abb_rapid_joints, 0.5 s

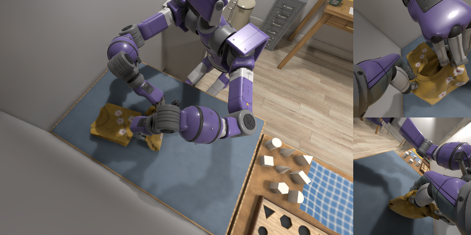R joints 117 6 -60 75 103 -82 -51, 495 141 171, 5 16 -99, -45 88 12, 2, tips 13 45 122, 22 60 126, 4 64 124, -13 56 122. L joints 114 49 -55 89 88 -83 -20, 597 214 172, 4 9 -99, -58 81 5, 2, tips 15 -31 124, 21 -48 125, 4 -48 126, -13 -47 122. Torso joints 286. Base. Camera 636 436 785, -27 -30 -92, -80 60 3
T_ROB_R: MoveAbsJ [116.5,5.8,-60.3,75.1,103.5,-82.3,-51.0], vmax, fine, tool0;
T_ROB_R: g_MoveTo 1.8;
T_ROB_R: Set_thumb [13.3,45.0,121.8];
T_ROB_R: Set_index [21.8,59.9,126.2];
T_ROB_R: Set_middle [3.7,63.7,123.7];
T_ROB_R: Set_ring [-12.9,56.3,121.8];
T_ROB_L: MoveAbsJ [114.4,49.5,-54.8,88.6,88.4,-82.6,-19.9], vmax, fine, tool0;
T_ROB_L: g_MoveTo 1.9;
T_ROB_L: Set_thumb [15.4,-30.8,123.8];
T_ROB_L: Set_index [20.9,-47.7,124.8];
T_ROB_L: Set_middle [4.3,-47.7,125.9];
T_ROB_L: Set_ring [-12.8,-47.4,121.8];
Set_torso [285.5];
Set_base [0.0,0.0,0.0];

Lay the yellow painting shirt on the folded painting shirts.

T_ROB_R: MoveAbsJ [118.7,6.3,-58.7,69.9,103.9,-84.6,-56.2], vmax, fine, tool0;
T_ROB_R: g_MoveTo 0.0;
T_ROB_R: Set_thumb [20.7,80.6,98.9];
T_ROB_R: Set_index [19.1,31.4,112.8];
T_ROB_R: Set_middle [4.3,54.3,119.8];
T_ROB_R: Set_ring [-12.8,55.9,121.7];
T_ROB_L: MoveAbsJ [118.1,44.1,-56.6,82.4,86.2,-82.3,-20.5], vmax, fine, tool0;
T_ROB_L: g_MoveTo 0.0;
T_ROB_L: Set_thumb [21.3,-73.9,100.7];
T_ROB_L: Set_index [17.7,-22.6,110.1];
T_ROB_L: Set_middle [5.7,-33.6,116.8];
T_ROB_L: Set_ring [-12.8,-47.6,121.8];
Set_torso [284.6];
